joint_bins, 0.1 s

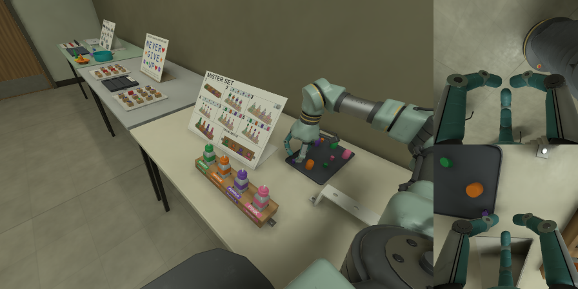R joints 79 84 -81 93 -125 107 76, 384 -567 92, -1 0 -100, 21 98 0, 27, tips 0 -22 147, 19 11 147, -19 10 146. L joints 94 59 -76 122 -126 130 -84, 398 286 206, 0 0 -100, -19 -98 0, 15, tips 0 16 132, 14 -8 132, -14 -8 132. Torso joints 286. Base. Camera 97 -46 572, 66 -40 -64, -52 -86 0

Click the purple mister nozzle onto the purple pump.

125 124 128 116 130 123 122 48 128 128 128 128 128 128 128 128 128 128 128 128 128 128 128 128 28 128 128 128 128 128 128 128 128 128 128 128 128 128
